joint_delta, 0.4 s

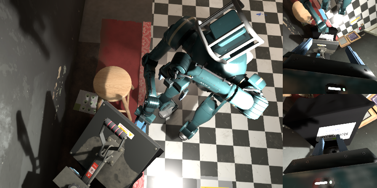R joints 20 16 -45 106 8 -87 37, 452 -65 781, 46 8 -89, -19 98 -2, 40. L joints 144 8 -100 75 143 -102 68, 352 -13 1289, 0 0 -100, 0 100 0, 110. Torso joints 395. Camera 767 192 2289, -28 -24 -93, -74 67 5

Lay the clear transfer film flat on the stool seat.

R499466504417488544524500
